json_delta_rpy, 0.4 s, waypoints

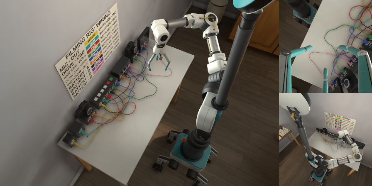R 476 -208 217, 0 0 -100, 100 1 0, 108, tips 0 -61 199, 52 30 200, -52 30 199. Base. Camera 139 686 1367, 25 -47 -85, -88 -48 0

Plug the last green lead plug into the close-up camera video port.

{"done": true}
